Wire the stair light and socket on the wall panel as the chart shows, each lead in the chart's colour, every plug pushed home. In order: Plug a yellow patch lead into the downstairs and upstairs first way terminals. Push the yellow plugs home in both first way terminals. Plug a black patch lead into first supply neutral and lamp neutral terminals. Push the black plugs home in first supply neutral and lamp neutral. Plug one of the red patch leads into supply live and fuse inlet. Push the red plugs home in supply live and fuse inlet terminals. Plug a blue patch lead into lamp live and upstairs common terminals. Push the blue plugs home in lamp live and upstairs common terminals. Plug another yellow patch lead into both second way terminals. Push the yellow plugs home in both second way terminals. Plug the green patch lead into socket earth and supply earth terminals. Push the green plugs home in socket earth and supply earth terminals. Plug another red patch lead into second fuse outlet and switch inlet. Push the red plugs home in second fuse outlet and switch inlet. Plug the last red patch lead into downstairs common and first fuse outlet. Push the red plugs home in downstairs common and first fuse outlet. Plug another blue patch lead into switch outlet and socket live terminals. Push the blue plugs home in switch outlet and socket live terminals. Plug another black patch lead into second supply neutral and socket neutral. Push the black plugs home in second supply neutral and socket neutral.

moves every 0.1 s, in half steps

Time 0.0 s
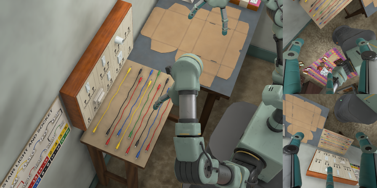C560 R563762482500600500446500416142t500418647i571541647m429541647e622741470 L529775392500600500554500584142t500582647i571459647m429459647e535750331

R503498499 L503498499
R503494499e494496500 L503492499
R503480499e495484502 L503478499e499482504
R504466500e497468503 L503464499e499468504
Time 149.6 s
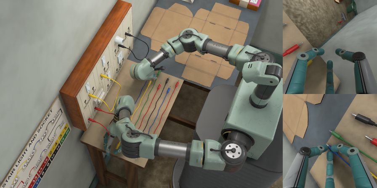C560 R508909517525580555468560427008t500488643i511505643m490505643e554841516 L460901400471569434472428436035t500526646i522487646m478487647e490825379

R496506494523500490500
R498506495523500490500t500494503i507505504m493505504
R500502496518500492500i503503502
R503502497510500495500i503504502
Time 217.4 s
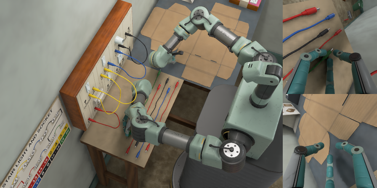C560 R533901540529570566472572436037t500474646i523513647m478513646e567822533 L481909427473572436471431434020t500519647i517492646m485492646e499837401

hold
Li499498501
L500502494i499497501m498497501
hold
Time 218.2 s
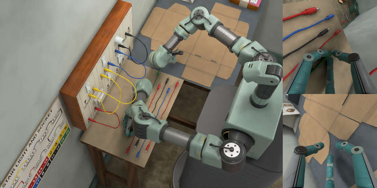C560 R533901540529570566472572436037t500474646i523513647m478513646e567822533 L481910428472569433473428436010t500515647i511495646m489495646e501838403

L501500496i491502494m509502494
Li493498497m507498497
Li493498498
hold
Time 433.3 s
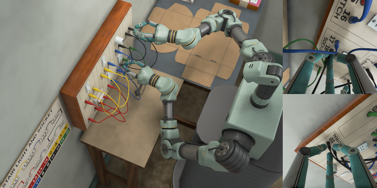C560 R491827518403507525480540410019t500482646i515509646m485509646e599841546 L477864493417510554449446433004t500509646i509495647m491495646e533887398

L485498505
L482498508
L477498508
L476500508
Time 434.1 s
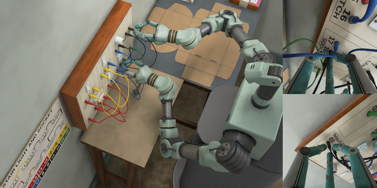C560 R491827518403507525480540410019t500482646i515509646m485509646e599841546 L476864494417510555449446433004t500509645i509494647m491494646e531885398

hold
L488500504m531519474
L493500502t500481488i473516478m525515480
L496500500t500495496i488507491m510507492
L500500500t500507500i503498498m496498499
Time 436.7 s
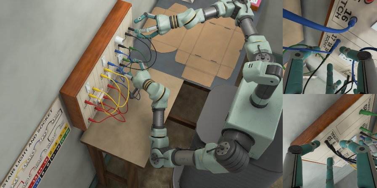C560 R493825520403521491516534408060t500462646i533519647m467519646e613826552 L481862489440528575423454455059t500538647i533482646m467481646e520882386

R534470507499496497500 L535470464497504492500
R541460499 L548470461494502487500
R555454487497500492500 L556470462491500479500
R566454481493500484500 L560474461486500471500
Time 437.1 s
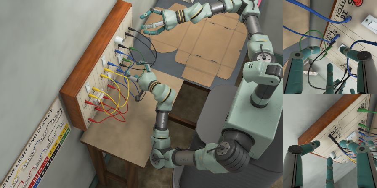C560 R501819520403524490518532407060t500462646i533519647m467519646e620821553 L489857482443536574419459458060t500538647i533481646m467481646e521883386

R577460474490500477500 L562478462483500466500
R586468472486498469500 L565480461483500461500
R592474467484498464500 L564482458481500460500
R597478467485498462500 L564484458481500460500e511476565
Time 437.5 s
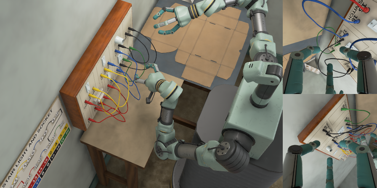C560 R517814515410540486523520405060t500462646i533519647m467519646e629813553 L501855475455556569411476462060t500538647i533481646m467481646e525882396

R593482470485500462500 L560484461482500463500e465452529
R592486474484500464500 L556484462484500464500e407418481
R589488477484500464500 L553486458482500463500e369384444
R586490478484498464500 L553492452481498460500e371366430
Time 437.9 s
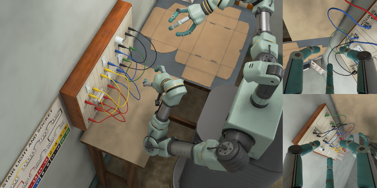C560 R534813511421558482526505404060t500462646i533519647m467519646e636808552 L512853469469571563407492464060t500538647i533481646m467481646e513870396

R574490482486498469500 L554494450481498460500e397374438
R559492487490498477500 L552494454482500463500
R537496493495500485500 L544496464485500468500
R519496497 L532496474488500476500
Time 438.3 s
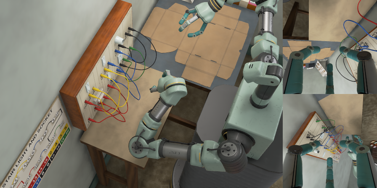C560 R544812509429567478527496404060t500462646i533519647m467519646e640806551 L521853461485582555407508463060t500538647i533481646m467481646e498851386

L517496483493500484500
hold
hold
hold
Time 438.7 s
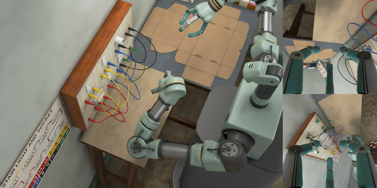C560 R544812509430568478527496404060t500462646i533519647m467519646e639806551 L522853460489584554408512463060t500538647i533481646m467481646e497848385

hold
hold
hold
hold
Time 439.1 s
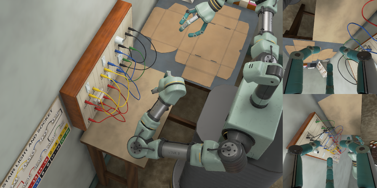C560 R544812509430568478527496404060t500462646i533519647m467519646e639806551 L522853460489584554408512463060t500538647i533481646m467481646e497848385

hold
hold
hold
hold
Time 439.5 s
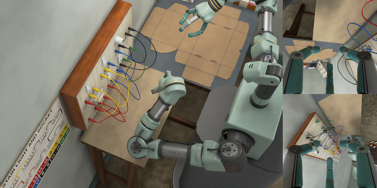C560 R544812509430568478527496404060t500462646i533519647m467519646e639806551 L522853460489584554408512463060t500538647i533481646m467481646e497848385

done
